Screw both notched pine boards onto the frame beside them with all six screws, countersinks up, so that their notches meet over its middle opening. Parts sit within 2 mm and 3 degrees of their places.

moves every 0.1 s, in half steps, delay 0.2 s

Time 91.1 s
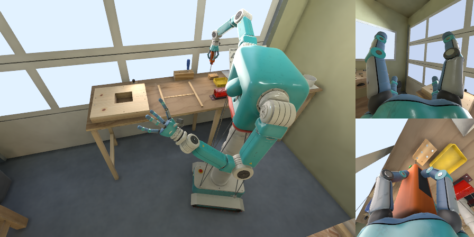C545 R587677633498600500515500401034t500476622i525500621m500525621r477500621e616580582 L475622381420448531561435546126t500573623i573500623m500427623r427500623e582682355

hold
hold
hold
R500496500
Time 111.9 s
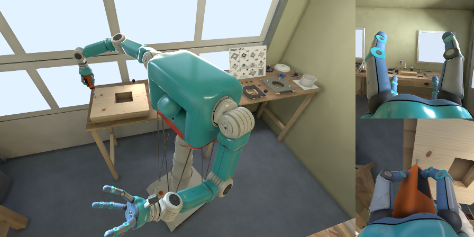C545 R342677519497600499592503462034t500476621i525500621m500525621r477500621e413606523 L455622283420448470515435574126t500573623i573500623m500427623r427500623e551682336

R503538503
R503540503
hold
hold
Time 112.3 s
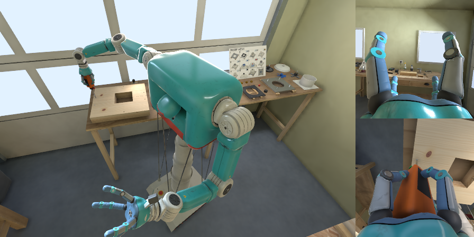C545 R342678519497600499592503462034t500476621i525500621m500525621r477500621e413606523 L455622283420448470515435574126t500573623i573500623m500427623r427500623e551682336

R503540503
hold
hold
R503540503
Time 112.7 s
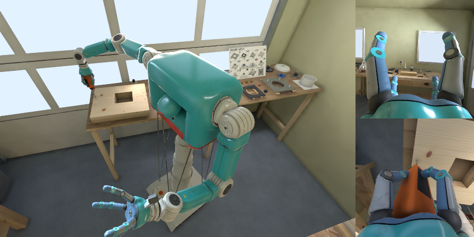C545 R342678519497600499593503462034t500476621i525500621m500524621r477500621e413607523 L455622283420448470515435574126t500573623i573500623m500427623r427500623e551682336

hold
hold
R504524501
R504506501499504497500
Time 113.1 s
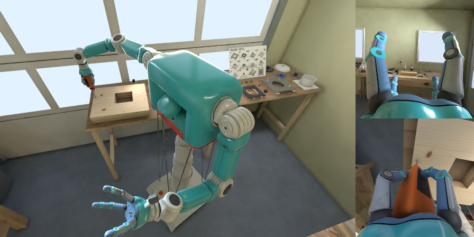C545 R342678519497600499593503463034t500476621i525500621m500525621r477500621e413607523 L455622283420448470515435574126t500573623i573500623m500427623r427500623e551682336

R503480503500504500500
R507456504
R523446513500506500500
R543458524498510499500
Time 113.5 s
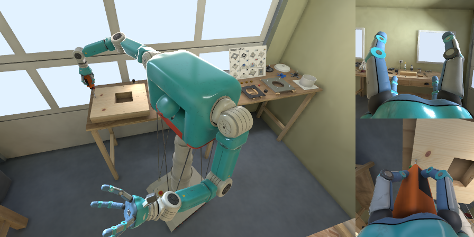C545 R342676520498600499593502462034t500476621i525500621m500525621r477500621e414605524 L454622284420448471515435575126t500573623i573500623m500427623r427500623e552682335

R560478537498516499500
R565492539500516500500
R559494531501514498500
R545494522500512500500
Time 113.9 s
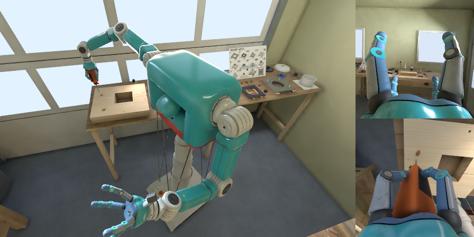C545 R352669526498600499589502454034t500476621i525500621m500525621r477500621e420591528 L454622284420448471515435575126t500573623i573500623m500427623r427500623e551682335

R523496513
hold
hold
hold
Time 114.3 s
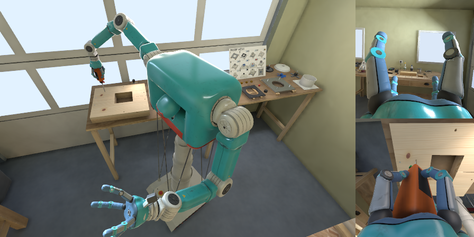C545 R360669530497600499586502448034t500476621i525500621m500525621r477500621e424579526 L454622284420448470515435575126t500573623i573500623m500427623r427500623e551682335

hold
B495500496
R502496501 B487500489
R507494504500500500500 B479500479
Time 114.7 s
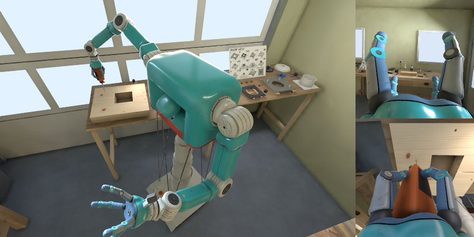C545 R360669530498600499586502448034t500476621i525500621m500525621r477500621e424579526 L454622284420448470515435575126t500573623i573500623m500427623r427500623e552682335

L510492507 B470500471
R507494504 B461500462
R505496504 L503496503 B454500454
B448500445
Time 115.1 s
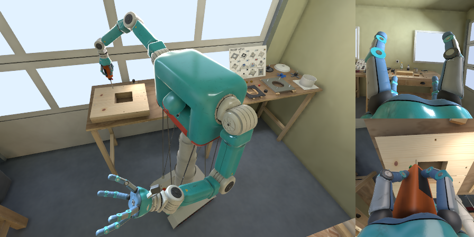C545 R376669544498600499583501444034t500476621i525500621m500525621r477500621e437579534 L456622293418448475519435574126t500573623i573500623m500427623r427500623e556682339

L501498503 B442499438
R504494501 B437500430
R504494501 B434500422
B432501416
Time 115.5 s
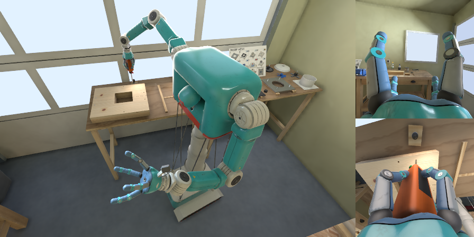C545 R413669572498600499575501434034t500476621i525500621m500525621r477500621e470579554 L462622314416448485527435571126t500573623i573500623m500427623r427500623e566682346

B431500415
R500496500 L498498499 B431501413
B432502414
B435501417
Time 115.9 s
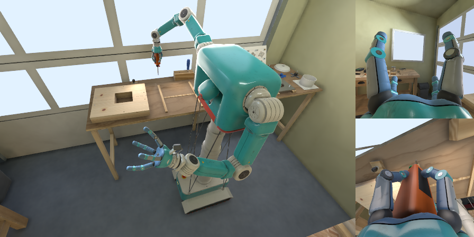C545 R468669604498600500563501422034t500476621i525500621m500525621r477500621e519578575 L470622340415448500539435565126t500573623i573500623m500427623r427500623e578682354

B438500422
B444501427
R497496497 B450501432
B457501441
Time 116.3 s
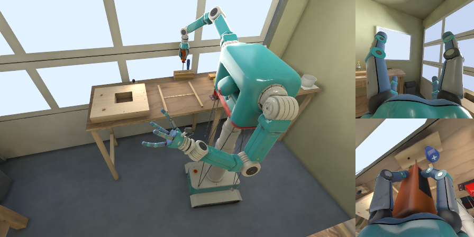C545 R525669625497600500548502412034t500476621i525500621m500525621r477500621e571578587 L482622365416448515550435557126t500573623i573500623m500427623r427500623e590682359

L499500497 B464500448
B474500457
R496496499 B482500466
R495496496 B491500478
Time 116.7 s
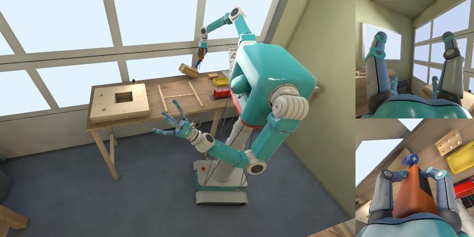C545 R563669633497600501538502408034t500476621i525500622m500525621r477500621e608578591 L491622380418448524556435551126t500573623i573500623m500427623r427500623e599682362

hold
R492498500t500530480i458500467m500458467r540500469 L497500497
hold
hold
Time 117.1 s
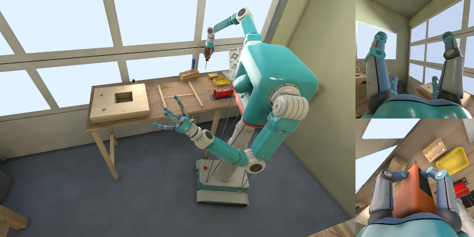C545 R575669635498600501533502406034t500476621i525500622m500525621r477500621e621579591 L490622386419448528559435548126t500573623i573500623m500427623r427500623e598682363

hold
hold
hold
hold
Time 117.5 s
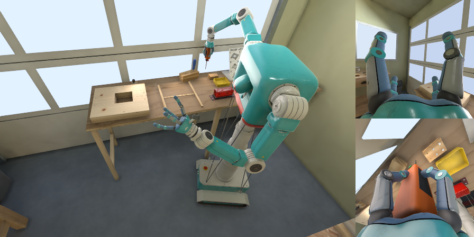C545 R575669635498600501533502406034t500476621i525500621m500525621r477500621e621579591 L491622386419448528559435548126t500573623i573500623m500427623r427500623e598682363

R503494499
hold
R514496494500502500500
R531496489500506500500
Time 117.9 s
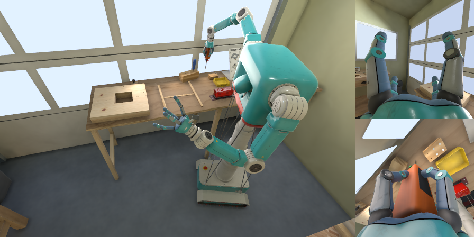C545 R575669635498600501533502406034t500476621i525500621m500525621r477500621e621579591 L491622386419448528559435548126t500573623i573500623m500427623r427500623e598682363

R554496481500510500500
R571496474500514500500
R573500472500514500500
R566508476500514500500
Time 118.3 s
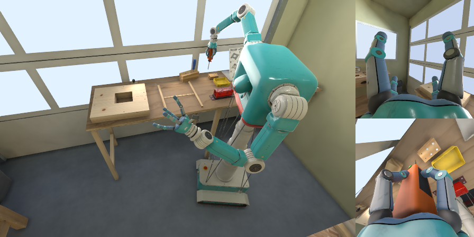C545 R583669632498600501528501404034t500476621i525500621m500525621r477500621e621573589 L490622386419448528559435548126t500573623i573500623m500427623r427500623e598682363

R547520483500510500500
R524528491
R510526495499502497500
R505520497
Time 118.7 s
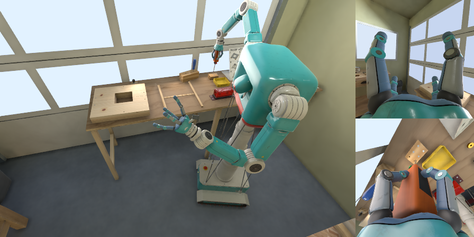C545 R595673628497600501519502402034t500476621i525500621m500525621r477500621e622566585 L490622386419448528559435548126t500573623i573500623m500427623r427500623e598682363

R500508500500500500500
R500500500
hold
hold
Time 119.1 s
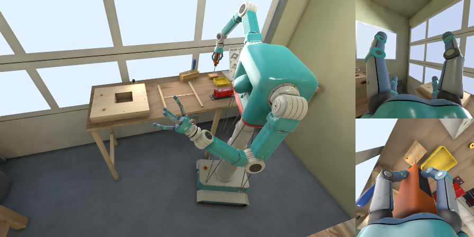C545 R596677628498600501519501402034t500476621i525500621m500525621r477500621e622569587 L490622386419448529559435548126t500573623i573500623m500427623r427500623e598682363

R506500500
R512504502
R512506502
R508508500
